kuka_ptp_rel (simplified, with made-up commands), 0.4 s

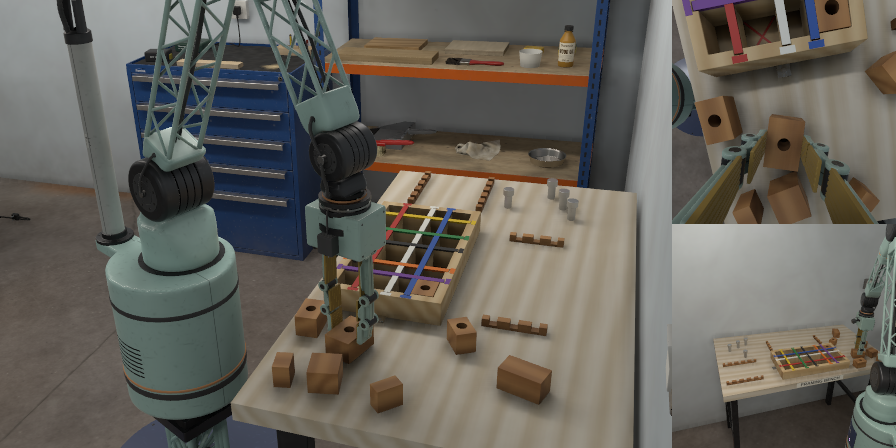R joints 88 20 133 0 26 -95, 48 -518 902, 0 0 -100, 12 -99 0, 54. Torso joints 21. Base. Camera -787 -1360 1682, 62 65 -44, 71 -71 -4

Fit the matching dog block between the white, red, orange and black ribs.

PTP_REL {A1 -3.13, A2 -5.72, A3 -1.60, A4 -0.05, A5 7.16, A6 1.68}
GRIP(44.4)
